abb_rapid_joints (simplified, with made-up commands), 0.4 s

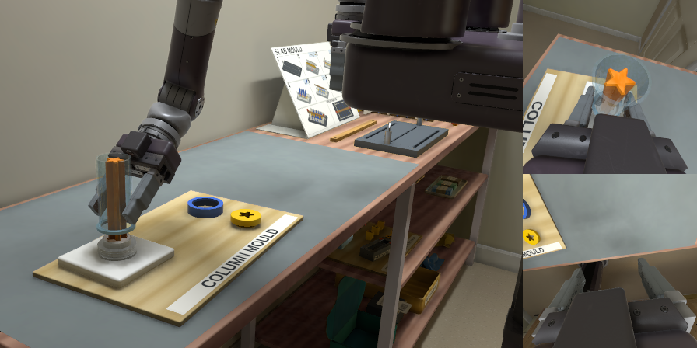R joints 23 12 29 127 0 12 -23, 297 -288 245, 0 0 -100, 0 -100 0, 94. L joints -18 68 27 68 122 -59 -18, 443 236 96, -6 79 -62, 100 7 0, 52. Torso joints 932. Base. Camera -110 803 410, 46 -83 -31, -87 -49 5
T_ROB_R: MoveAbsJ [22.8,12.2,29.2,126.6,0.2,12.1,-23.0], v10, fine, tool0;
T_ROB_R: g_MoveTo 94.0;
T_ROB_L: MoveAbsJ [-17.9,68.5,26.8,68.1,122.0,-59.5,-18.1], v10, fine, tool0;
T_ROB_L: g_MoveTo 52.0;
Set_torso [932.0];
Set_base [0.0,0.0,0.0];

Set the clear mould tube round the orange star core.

T_ROB_R: MoveAbsJ [22.8,12.2,29.1,126.6,0.1,12.1,-23.0], v10, fine, tool0;
T_ROB_L: MoveAbsJ [-17.8,70.1,26.6,66.8,121.7,-58.9,-17.8], v30, fine, tool0;
T_ROB_L: g_MoveTo 42.1;
Set_base [0.0,-0.1,0.0];
